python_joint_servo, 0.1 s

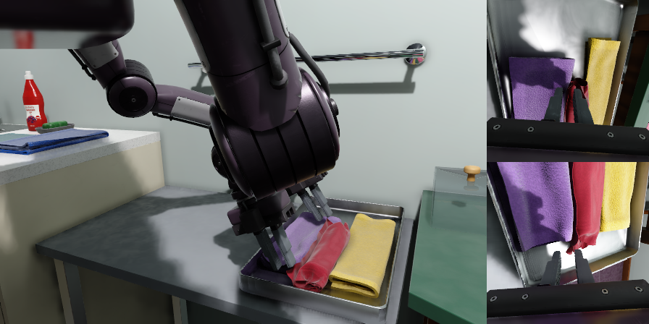R joints 25 -3 -63 65 -43 -92 74, 394 31 767, 21 -36 -91, 42 -80 42, 20. L joints 30 16 -22 49 -52 -28 -90, 598 132 773, 28 -46 -84, 37 -75 54, 16. Torso joints 821. Base. Camera 21 -429 1104, 53 81 -25, 83 -55 -4
right.servo_j([0.428, -0.051, -1.096, 1.135, -0.746, -1.608, 1.288])
right.gripper.move(0.020)
left.servo_j([0.531, 0.282, -0.392, 0.850, -0.915, -0.484, -1.571])
left.gripper.move(0.016)
torso.move(0.821)
base.move(0.000, 0.000, 0.000)

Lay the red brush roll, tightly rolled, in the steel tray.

right.servo_j([0.430, -0.050, -1.100, 1.131, -0.744, -1.600, 1.288])
left.servo_j([0.536, 0.278, -0.395, 0.841, -0.911, -0.482, -1.574])
